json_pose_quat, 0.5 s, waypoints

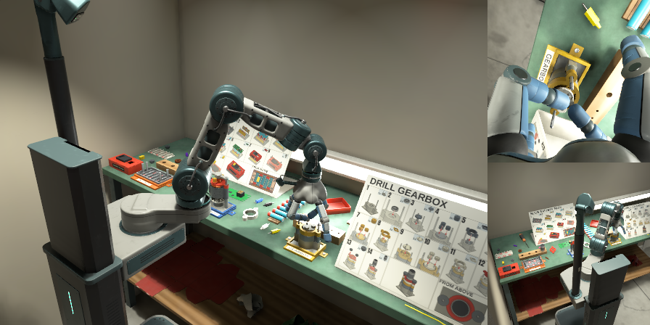R 377 -429 89, -1 0 -100, 93 -38 0, 5, tips 0 -12 128, 102 0 154, 0 12 128, -102 0 153. Base. Camera -611 -928 791, 72 56 -41, 62 -79 1
{"arm": {"position": [0.377, -0.429, 0.089], "rotation": [0.000, -0.830, -0.558, 0.004], "gripper": 0.005, "thumb": [0.000, -0.012, 0.128], "index": [0.102, 0.000, 0.154], "middle": [0.000, 0.012, 0.128], "ring": [-0.102, 0.000, 0.153]}, "base": [0.000, 0.000, 0.000]}

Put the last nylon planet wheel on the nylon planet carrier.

{"arm": {"position": [0.377, -0.429, 0.078], "gripper": 0.000, "thumb": [0.000, -0.010, 0.127], "middle": [0.000, 0.007, 0.124]}}
